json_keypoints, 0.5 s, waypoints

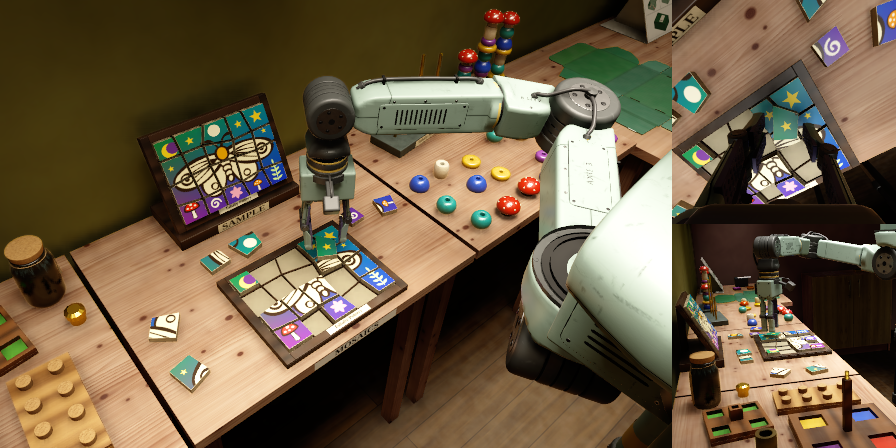R 648 -33 753, 0 0 -100, -60 -80 0, 46. Base. Camera 151 433 1418, 52 -51 -69, -68 -73 3
{"arm": {"points": [647.4, -32.1, 872.5, 667.4, -6.3, 752.5, 627.6, -58.8, 752.6]}, "base": [0.0, 0.0, 0.000]}

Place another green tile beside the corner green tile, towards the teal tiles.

{"arm": {"points": [645.5, -34.0, 853.8, 665.6, -8.0, 733.8, 625.9, -60.6, 733.8]}, "base": [0.0, 0.1, 0.000]}
